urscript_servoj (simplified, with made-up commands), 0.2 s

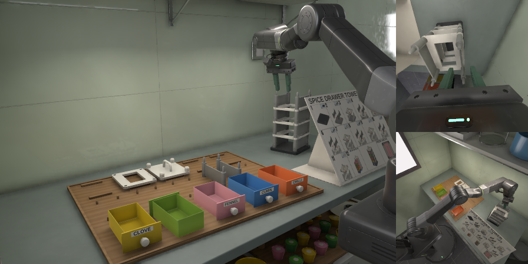R joints 22 67 19 -14 85 58, 737 -392 263, 5 -27 -96, 98 19 0, 40. Torso joints 515. Base. Camera -141 702 410, 79 -57 -24, -59 -80 -3
servoj([0.3765, 1.1666, 0.3398, -0.2376, 1.4809, 1.0039])
rq_move(162)
set_torso([0.515])
set_base([0.000, 0.000, 0.0000])

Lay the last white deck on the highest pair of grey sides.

servoj([0.3489, 1.1219, 0.3280, -0.2380, 1.5394, 1.0001])
